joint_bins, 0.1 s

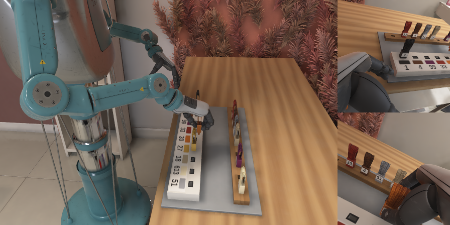R joints 1 40 -30 106 8 -44 64, 424 -239 96, 15 29 -94, 97 -22 9, 8, tips 15 36 124, 20 59 125, 4 60 125. L joints -4 28 -29 104 56 -44 32, 316 66 98, -27 -75 -60, -95 13 27, 96, tips 15 12 123, 21 -106 124, 4 -106 125. Torso joints 480. Base. Camera 309 -988 620, 2 85 -53, 100 -5 -3

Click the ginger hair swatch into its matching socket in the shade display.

127 126 128 125 126 131 128 0 128 128 128 128 128 128 128 128 128 128 128 128 128 128 128 128 255 128 128 128 128 128 128 128 128 128 128 128 128 128
